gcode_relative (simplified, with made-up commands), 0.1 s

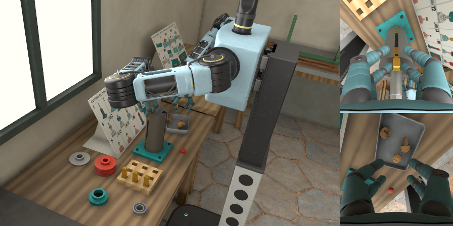R 295 -247 131, 0 0 -100, -81 -59 0, 44, tips 19 -30 131, 19 30 131, -19 30 131, -19 -30 131. L 365 30 247, -10 -18 -98, 87 -50 0, 23, tips 19 20 131, 19 -20 131, -19 -14 129, -19 15 129. Base. Camera -81 1073 954, 26 -80 -53, -92 -37 11

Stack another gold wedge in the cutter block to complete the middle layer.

T1 G91 G1 X0.0 Y0.0 Z0.0 A0.0 B0.0 C0.0 S44.2
